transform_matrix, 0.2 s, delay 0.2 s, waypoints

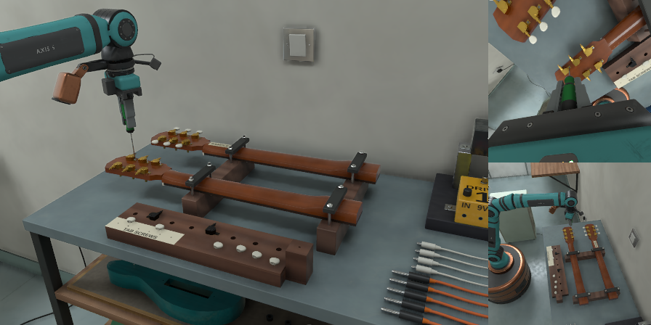R 773 -157 192, 0 0 -100, -52 -85 -1, 20. Base. Camera -72 -845 555, 83 37 -42, 39 -92 -4
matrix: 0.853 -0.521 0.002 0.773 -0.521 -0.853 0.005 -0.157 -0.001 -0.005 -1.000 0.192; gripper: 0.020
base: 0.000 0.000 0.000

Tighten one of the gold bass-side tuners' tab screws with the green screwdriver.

matrix: 0.677 -0.736 0.002 0.773 -0.736 -0.677 0.005 -0.157 -0.002 -0.005 -1.000 0.191; gripper: 0.000
